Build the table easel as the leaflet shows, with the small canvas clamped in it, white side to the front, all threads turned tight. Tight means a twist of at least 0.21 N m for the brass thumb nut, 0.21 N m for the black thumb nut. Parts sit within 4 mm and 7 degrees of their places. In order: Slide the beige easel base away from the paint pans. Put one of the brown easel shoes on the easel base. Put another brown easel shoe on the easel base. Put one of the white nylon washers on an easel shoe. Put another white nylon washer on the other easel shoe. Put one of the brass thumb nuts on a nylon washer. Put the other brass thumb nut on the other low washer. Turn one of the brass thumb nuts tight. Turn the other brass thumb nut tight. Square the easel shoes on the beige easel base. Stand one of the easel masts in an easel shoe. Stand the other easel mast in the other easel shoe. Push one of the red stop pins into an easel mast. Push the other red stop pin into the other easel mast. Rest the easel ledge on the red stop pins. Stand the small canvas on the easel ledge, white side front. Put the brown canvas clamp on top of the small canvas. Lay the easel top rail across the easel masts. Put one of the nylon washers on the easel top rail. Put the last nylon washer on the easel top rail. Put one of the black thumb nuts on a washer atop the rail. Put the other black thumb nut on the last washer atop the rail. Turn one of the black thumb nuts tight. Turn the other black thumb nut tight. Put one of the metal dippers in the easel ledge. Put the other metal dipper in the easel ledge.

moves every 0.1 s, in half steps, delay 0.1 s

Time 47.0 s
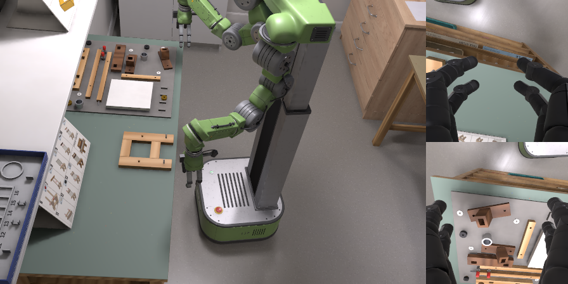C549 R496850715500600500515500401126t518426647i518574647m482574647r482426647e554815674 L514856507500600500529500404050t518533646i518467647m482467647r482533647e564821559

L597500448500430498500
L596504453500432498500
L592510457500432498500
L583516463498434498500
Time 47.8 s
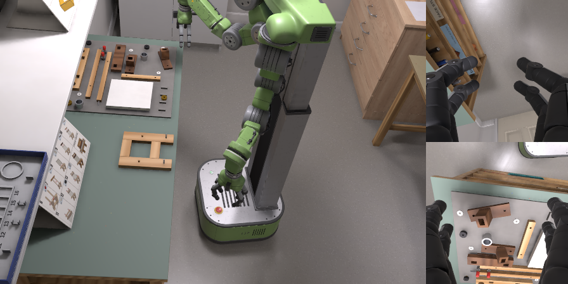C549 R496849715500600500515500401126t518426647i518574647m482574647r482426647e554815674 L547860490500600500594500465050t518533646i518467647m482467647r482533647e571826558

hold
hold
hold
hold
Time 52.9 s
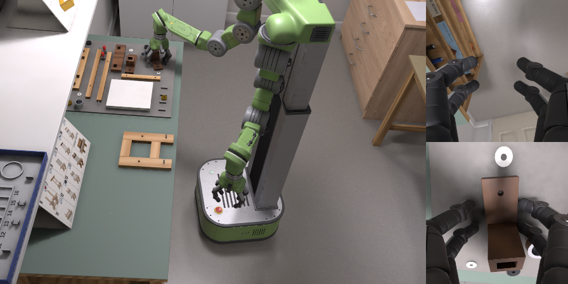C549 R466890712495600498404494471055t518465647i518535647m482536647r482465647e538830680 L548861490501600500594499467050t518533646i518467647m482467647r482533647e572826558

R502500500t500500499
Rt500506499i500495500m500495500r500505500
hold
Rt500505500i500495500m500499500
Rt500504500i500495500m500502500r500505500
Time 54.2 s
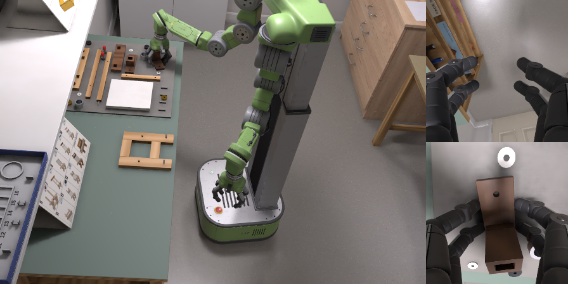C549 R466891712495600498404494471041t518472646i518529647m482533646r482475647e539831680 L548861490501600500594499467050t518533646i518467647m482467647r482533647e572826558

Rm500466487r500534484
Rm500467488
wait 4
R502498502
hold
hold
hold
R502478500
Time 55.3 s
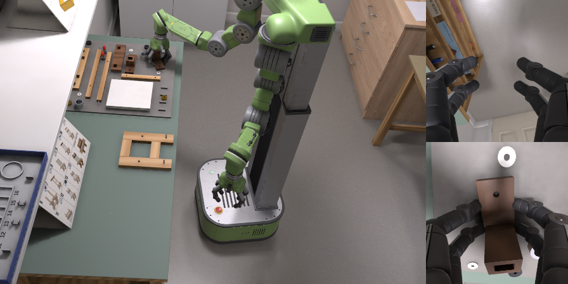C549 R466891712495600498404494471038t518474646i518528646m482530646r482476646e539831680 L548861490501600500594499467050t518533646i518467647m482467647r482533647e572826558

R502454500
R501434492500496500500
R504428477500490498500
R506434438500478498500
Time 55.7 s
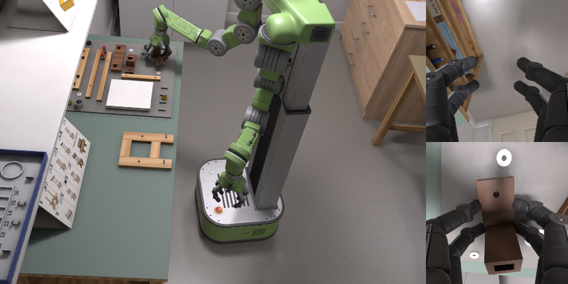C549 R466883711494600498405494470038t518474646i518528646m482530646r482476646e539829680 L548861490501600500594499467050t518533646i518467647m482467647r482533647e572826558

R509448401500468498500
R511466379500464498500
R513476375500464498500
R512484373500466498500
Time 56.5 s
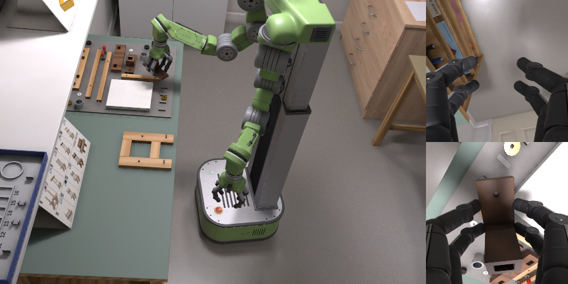C549 R470869667497600498426496432038t518474646i518528646m482530646r482476646e546827669 L548861490501600500594499467050t518533646i518467647m482467647r482533647e571826558

R512498373498468500500
R512500373498468500500
R512502371496468499500
R512504371496468499500
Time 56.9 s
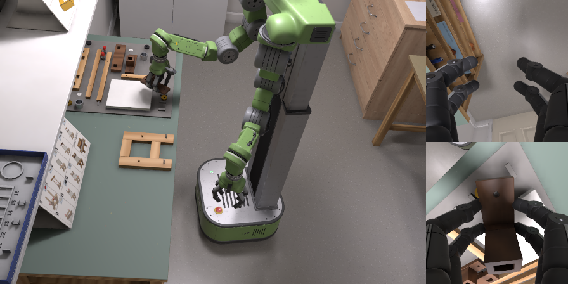C549 R472868640498600497444497417038t518474646i518528646m482530646r482476646e544827664 L548861490501600500594499467050t518533646i518467647m482467647r482533647e571826558

R512506373498468500500
R512510373498466500500e472490454
R512514373496466501500e472486448
R511520375496464501500
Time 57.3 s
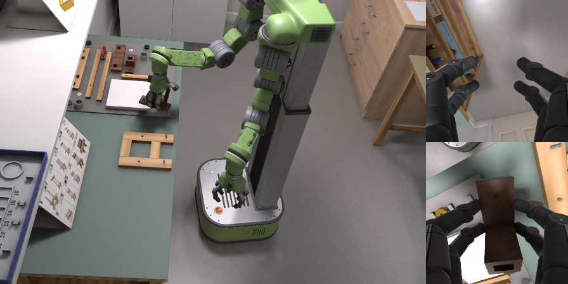C549 R474870613499600497465497407038t518474646i518528646m482530646r482477646e538826655 L548861490501600500594499467050t518533646i518467647m482467647r482533647e572826558

R512528383496464501500
R510534409496470501500
R507538440496478501500
R504526471496488501500
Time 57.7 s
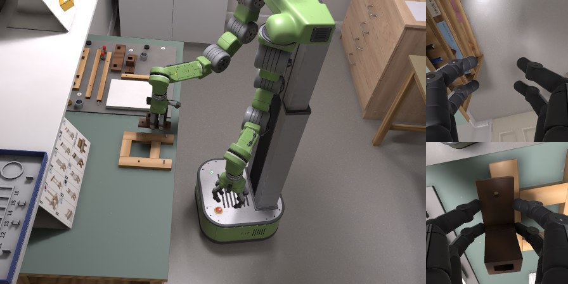C549 R476876589501600496488496401038t518474646i518528646m482530646r482477646e533824643 L548862490501600500594499467050t518533646i518467647m482467647r482533647e572826558

hold
hold
hold
hold
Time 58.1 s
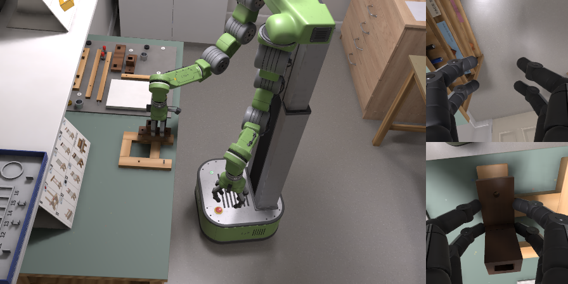C549 R477879585501600494493494400038t518474646i518528646m482530646r482476646e532824642 L548861490501600500594499467050t518533646i518467647m482467647r482533647e572826558

hold
R500508502500500502500
R501518504
R501518504502500502500
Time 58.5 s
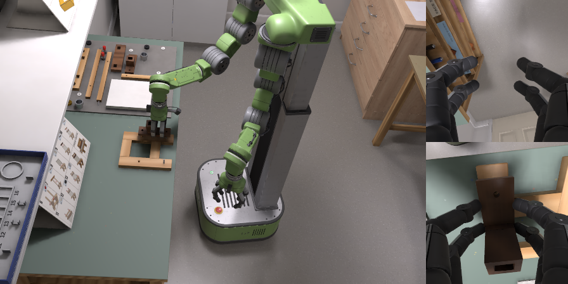C549 R477880585500600494493494400038t518474646i518528646m482530646r482477646e532824642 L548862490501600500594499467050t518533646i518467647m482467647r482533647e572826558

R501512504
R502506502
hold
hold
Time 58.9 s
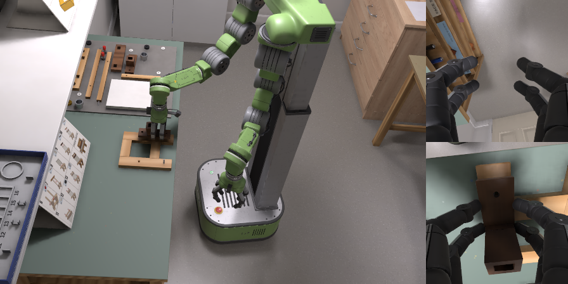C549 R476883586500600495493495400038t518474646i518528646m482530646r482477646e532825642 L548861490501600500594499467050t518533646i518467647m482467647r482533647e572826558

hold
hold
hold
R501498504
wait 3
R502512502
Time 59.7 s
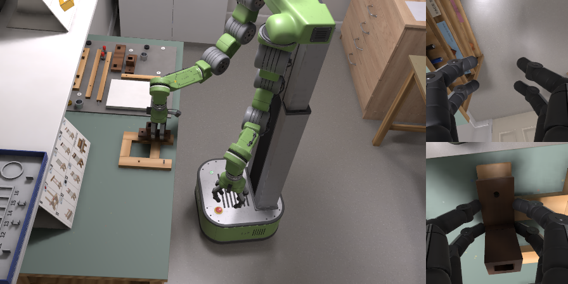C549 R476883586500600495493495400038t518474646i518528646m482530646r482477646e533825642 L548861490501600500594499467050t518533646i518467647m482467647r482533647e572826558

R500524502
R500524502
R500516502
R502508502
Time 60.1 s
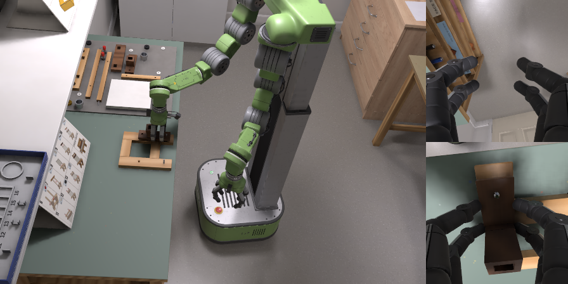C549 R476887586500600495493495400038t518474646i518528646m482530646r482477646e532825642 L548861490501600500594499467050t518533646i518467647m482467647r482533647e572826558

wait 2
R502502502t500513496i500480494m500483496r500518494
Rt500499500i500499500m500499500r500501500
Ri500501500m500501500r500499500
Rt500499500i500501500m500501500r500499500
Rt500499500i500502500m500502500r500499500
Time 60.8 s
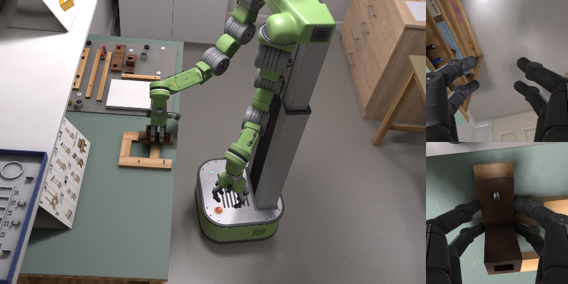C549 R476888586500600495493495400041t518472646i518529646m482532646r482475646e532826642 L548861490501600500594499467050t518533646i518467647m482467647r482533647e572826558

Rt500498500i500502500m500502500r500498500
Rt500494500i500505500m500506500r500491500
Rt500494500m500505500r500491500
Rm500502500r500493500
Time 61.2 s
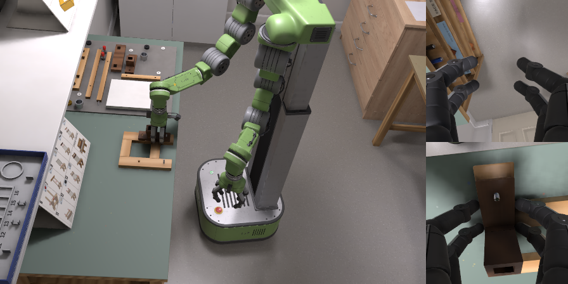C549 R476888586500600495493495400046t518470646i518532646m482534646r482472646e533826642 L548862490501600500594499467050t518533646i518467647m482467647r482533647e572826558

Rm500499500
R500486502m500498500
R500464502
R500448502
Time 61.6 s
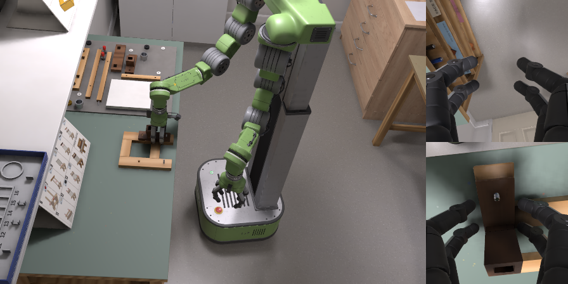C549 R476887586500600495493495400054t518465646i518535646m482536646r482465646e533826642 L548861490501600500594499467050t518533646i518467647m482467647r482533647e572826558

R503442504
R502440502
R502440502
R502456502
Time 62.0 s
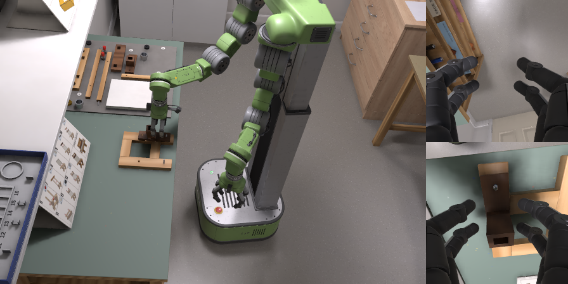C549 R476876586499600495493495400054t518465646i518535646m482536646r482465646e532823641 L548861490501600500594499467050t518533646i518467647m482467647r482533647e572826558

hold
hold
hold
R495480521500490500500
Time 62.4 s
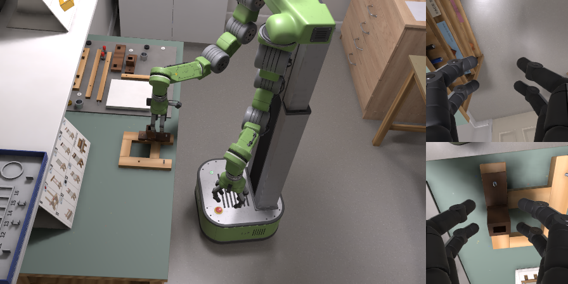C549 R476870586500600495493495400054t518465646i518535646m482536646r482465646e532822641 L548861490501600500594499467050t518533646i518467647m482467647r482533647e572826558

R486464543500478502500
R475460575501466504500
R467468602501458504500
R461474615502454502500
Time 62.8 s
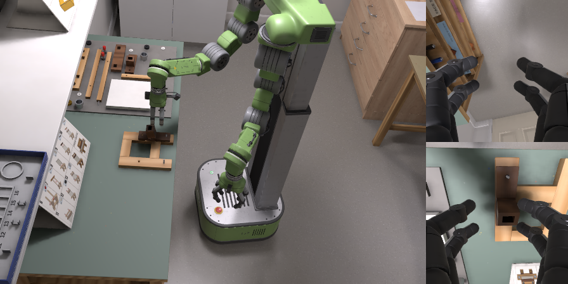C549 R473865594499600495508495400054t518465646i518535646m482536646r482465646e532820645 L548862490501600500594499467050t518533646i518467647m482467647r482533647e572826558

R460482618504454501500
R458488620505456503500
R458492620503458504500
R460496620503458504500
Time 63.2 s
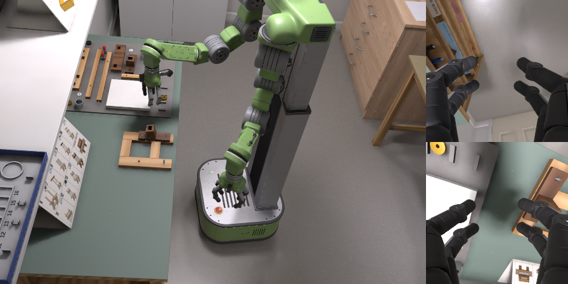C549 R465861618499600496540497408054t518465646i518535646m482536646r482465646e532818654 L548861490501600500594499467050t518533646i518467647m482467647r482533647e572826558

R460498622505458503500
R458500622505460503500
R458500622505460503500
R458502620505460503500e477480532
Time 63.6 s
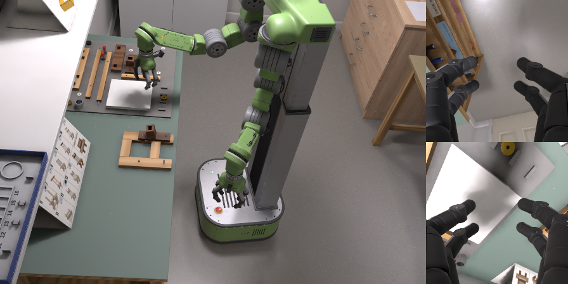C549 R456860643498600497565499424054t518465646i518535646m482536646r482465646e530816662 L548861490501600500594499467050t518533646i518467647m482467647r482533647e572826558

R458506620505458503500
R458506620505458503500
R460510620505458503500
R460514618505458503500
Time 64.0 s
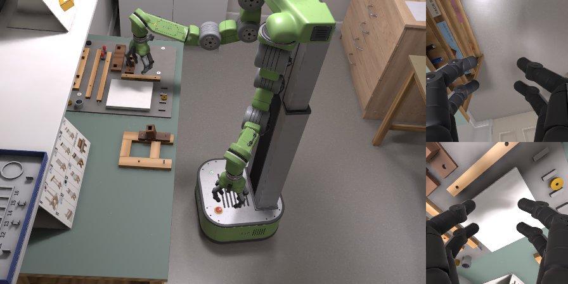C549 R447861668497600498585502447054t518465646i518535646m482536646r482465646e524812669 L548861490501600500594499467050t518533646i518467647m482467647r482533647e572826558

R460518618505456503500
R459522616505456503500
R462530609505456503500
R471536586505462503500
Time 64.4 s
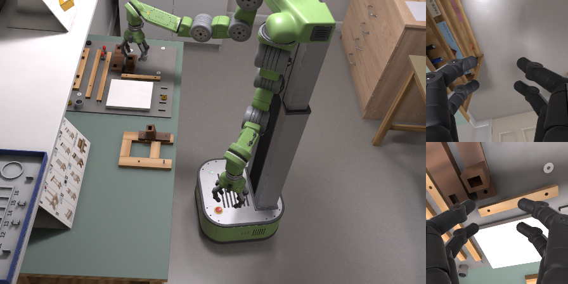C549 R438865692496600499597503476054t518465646i518535646m482536646r482465646e516809678 L548861490501600500594499467050t518533646i518467647m482467647r482533647e572826558

R480538556505470503500
R492524526503484504500
R499508506
hold
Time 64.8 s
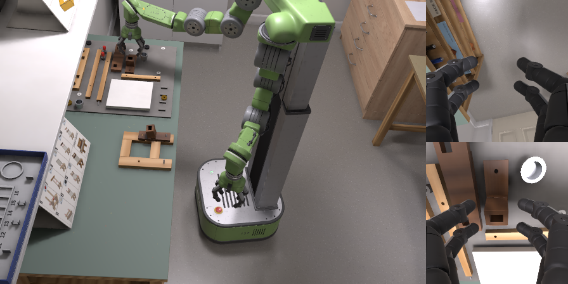C549 R433872706495600500600505497054t518465646i518535646m482536646r482465646e510807684 L548861490501600500594499467050t518533646i518467647m482467647r482533647e572826558

R502498498
hold
R502500500500498500500
R502510500
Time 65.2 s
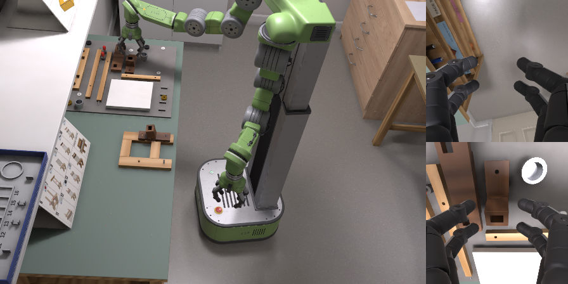C549 R433872706494600500600506497054t518465646i518535646m482536646r482465646e511808684 L548861490501600500594499467050t518533646i518467647m482467647r482533647e572826558

R504528497
R503546495
R504556497
R502556500
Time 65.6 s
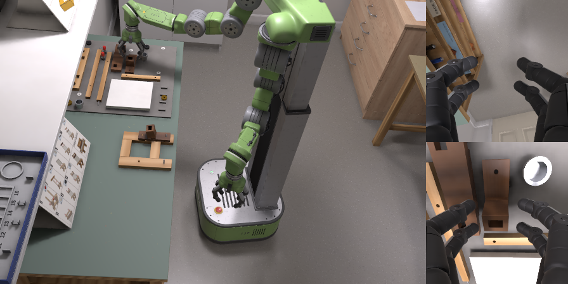C549 R433878705495600500600505498054t518465646i518535646m482536646r482465646e511809684 L548861490501600500594499467050t518533646i518467647m482467647r482533647e572826558

R502554502
R506540501
R512524500
R514512500
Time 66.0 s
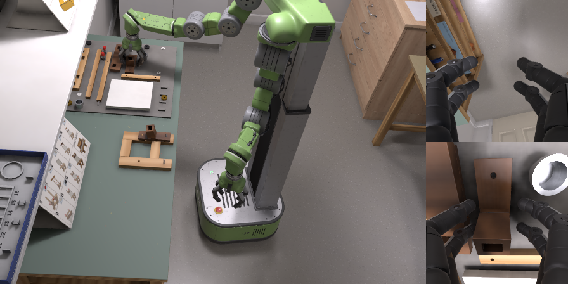C549 R434889705495600500600505498054t518465646i518535646m482536646r482467646e510812684 L548861490501600500594499467050t518533646i518467647m482467647r482533647e572826558

Rr500498501
Rt500500501
R502502500
Rt500504500i500495500m500495500r500505500
Rt500505500
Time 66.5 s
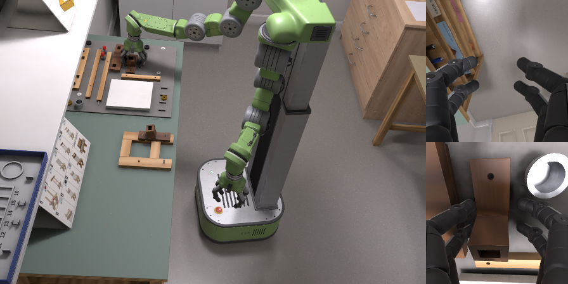C549 R435890705494600500600506498054t518465647i518535646m482536646r482465647e512814684 L548861490501600500594499467050t518533646i518467647m482467647r482533647e572826558

Rt500505500r500505500
Rt500505500i500495500m500496500r500505500
Rt500505500i500495500m500496500r500505500
Rt500506500m500496500r500505500
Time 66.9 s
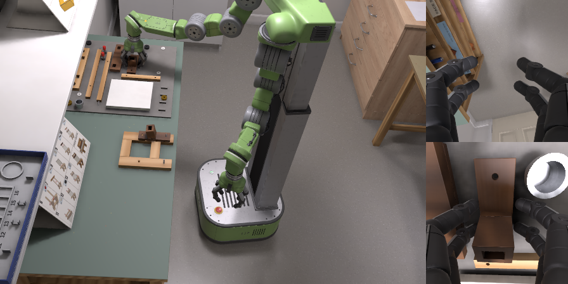C549 R435891705495600500600505498045t518470647i518531646m482531646r482470647e511814684 L548861490501600500594499467050t518533646i518467647m482467647r482533647e572826558

Rt500501500i500499500m500496500r500501500
R502498500500500500500t500506499i500492499m500493499r500508498
Rt500515495i500478494m500479494r500522493
Rt500525490i500466486m500467487r500534485
R500498502t500526489i500464484m500465485r500536484
Rm500465485
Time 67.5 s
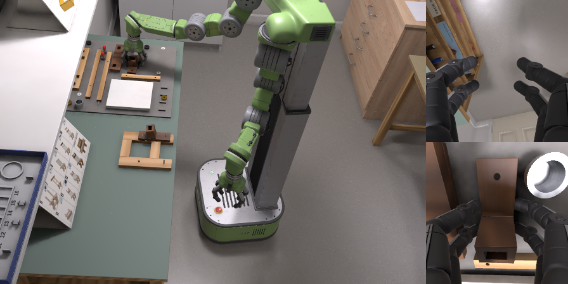C549 R435891705495600500600505498038t518474646i518528646m482528646r482474646e511813684 L548861490501600500594499467050t518533646i518467647m482467647r482533647e572826558

Rt500524491r500534486
R502498500
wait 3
R502498498
hold
hold
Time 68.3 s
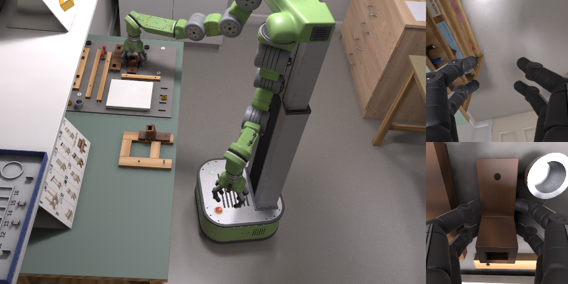C549 R435891705495600500600505498037t518475646i518528646m482528646r482474646e511813684 L548861490501600500594499467050t518533646i518467647m482467647r482533647e572826558

hold
R502478500
R502456500
R505434491500504500500
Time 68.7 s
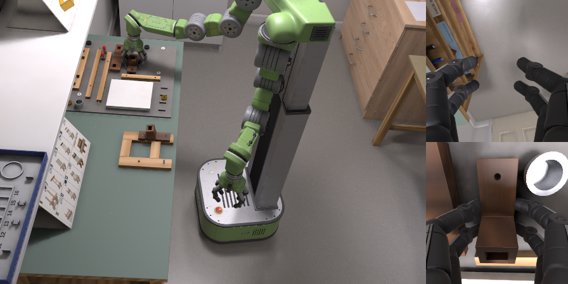C549 R435888705495600500600505498037t518475646i518528646m482528646r482474646e512813684 L548861490501600500594499467050t518533646i518467647m482467647r482533647e572826558

R509422478500510500500
R518424445500522498500
R529432412498534498500
R534442391498538498500
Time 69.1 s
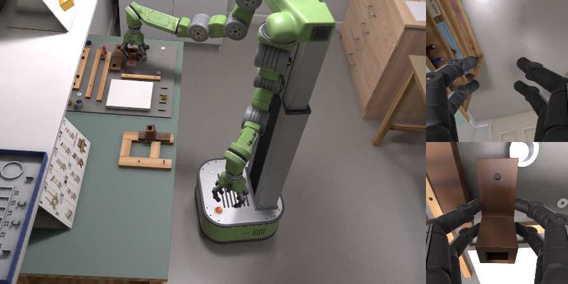C549 R437873697495600501599505487037t518475646i518528646m482528646r482474646e515812680 L548861490501600500594499467050t518533646i518467647m482467647r482533647e572826558

R535448385498536498500
R536454383499534496500
R536458381499534496500
R536462381498534498500
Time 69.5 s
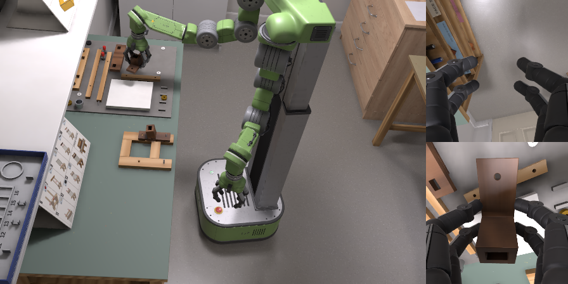C549 R445863673495600502592505462037t518475646i518528646m482528646r482474646e523813671 L548861490501600500594499467050t518533646i518467647m482467647r482533647e572826558

R536464381498534498500
R536464381498534498500
R536466381498534498500
R538468379497532496500
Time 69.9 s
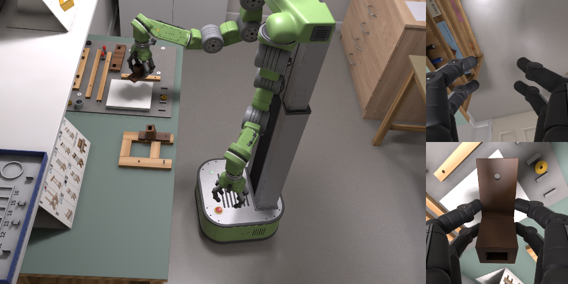C549 R452855648496600502580505440037t518475646i518528646m482528646r482474646e527812663 L548861490501600500594499467050t518533646i518467647m482467647r482533647e572826558

R538468379498532498500
R538470381498532498500
R538472381498534498500
R538472381498534498500
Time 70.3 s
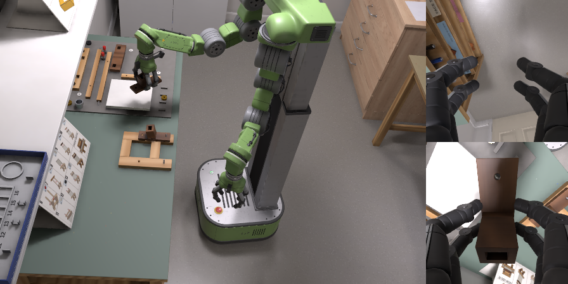C549 R459849623497600502564503423037t518475646i518528646m482528646r482474646e528811654 L548861490501600500594499467050t518533646i518467647m482467647r482533647e572826558

R536472381498532498500
R536476381500532498500
R538478381500534500500
R538480379498534500500
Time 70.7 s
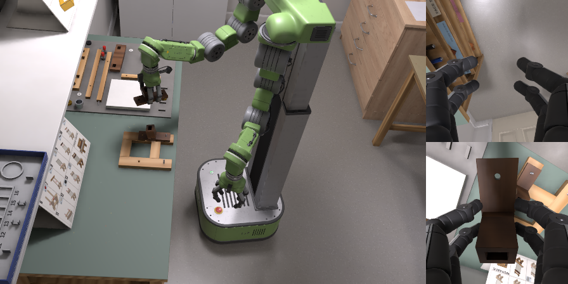C549 R467844597499600503543504410037t518475646i518528646m482528646r482474646e525807642 L548861490501600500594499467050t518533646i518467647m482467647r482533647e572826558

R538482381498536500500
R536488383498538500500
R535496387498538500500
R528510410498534500500
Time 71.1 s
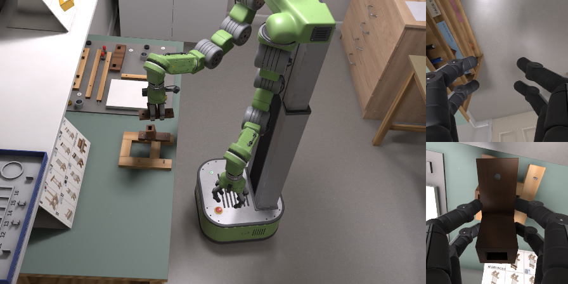C549 R475841571500600504517504402037t518475646i518528646m482528646r482474646e523804626 L548861490501600500594499467050t518533646i518467647m482467647r482533647e572826558

R521520438498526500500
R512516472498514500500t500523491i500464484m500464484r500533486
hold
hold
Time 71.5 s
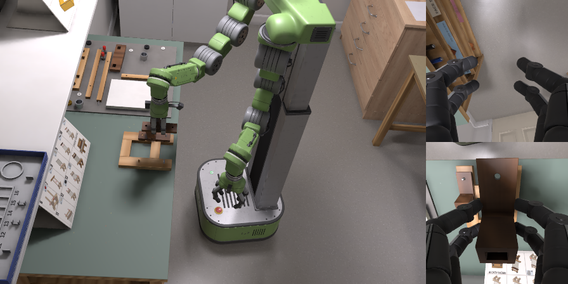C549 R478844559500600504501504400037t518475646i518528646m482528646r482474646e522804617 L548862490501600500594499467050t518533646i518467647m482467647r482533647e572826558

hold
R500498502498500500500
hold
R500502502 L502504502
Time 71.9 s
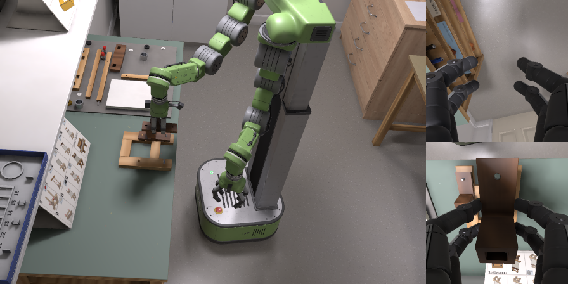C549 R478844560500600503502503400037t518475646i518528646m482528646r482474646e522804617 L548861490501600500594499467050t518533646i518467647m482467647r482533647e572826558

R501512504e500514500 L502514502e500516498
R503528506e500530500 L500528502e500532498
R503544504e500542500 L501542504e500544500
R500550502e500546498 L500550502e500550500
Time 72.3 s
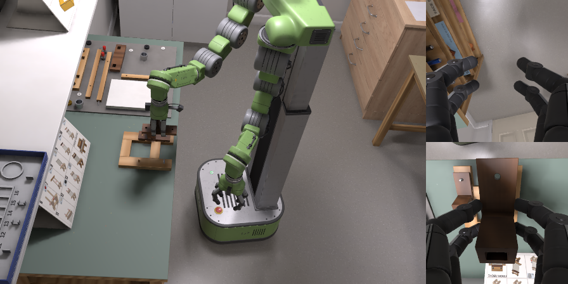C549 R478849560500600503502503400037t518475646i518528646m482528646r482474646e522808617 L548866490501600500594499467050t518533646i518467647m482467647r482533647e572829558

R502550502e500548498 L502552502e500552500
R502546502e500548500 L502546502e500548498
R503542504e500546498 L502542502e500546498
R503542504e500544498 L502542502e500546498
